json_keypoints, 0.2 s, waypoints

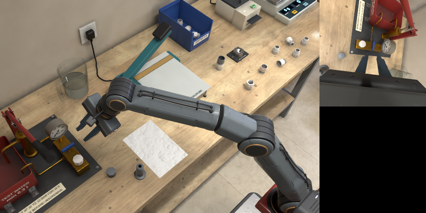R 730 495 1071, 39 32 -86, 91 -2 41, 32. Camera 127 760 2042, 42 -44 -79, -68 -73 4
{"arm": {"points": [683.4, 456.1, 1174.2, 706.7, 495.1, 1060.2, 754.2, 494.1, 1081.4]}}

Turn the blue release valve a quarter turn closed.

{"arm": {"points": [675.2, 449.6, 1193.1, 698.1, 488.3, 1078.9, 745.7, 487.4, 1100.0]}}
